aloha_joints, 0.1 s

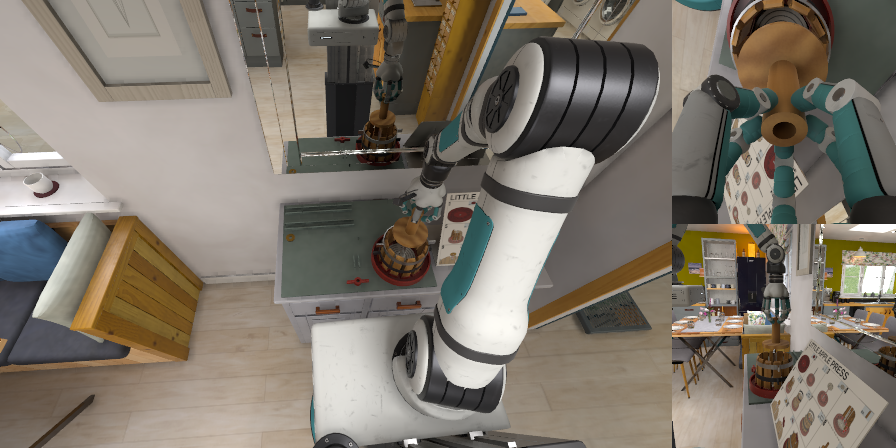R joints 15 22 120 -1 36 17, 496 -116 312, 1 -1 -100, 86 -52 2, 28, tips 0 -22 145, 21 -6 146, 14 18 145, -12 17 145, -22 -7 146. Torso joints 929. Base. Camera 13 180 1017, 55 -5 -83, -9 -100 0
[0.258, 0.390, 2.100, -0.010, 0.636, 0.294, 0.17, 0.000, -0.022, 0.145, 0.021, -0.006, 0.146, 0.014, 0.018, 0.145, -0.012, 0.017, 0.145, -0.022, -0.007, 0.146, 0.929, 0.000, 0.000, 0.000]

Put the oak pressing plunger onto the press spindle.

[0.257, 0.435, 2.101, -0.011, 0.594, 0.294, 0.08, 0.000, -0.006, 0.137, -0.003, 0.000, 0.131, -0.001, -0.002, 0.131, 0.002, -0.001, 0.132, 0.002, 0.001, 0.131, 0.929, 0.000, 0.000, 0.000]
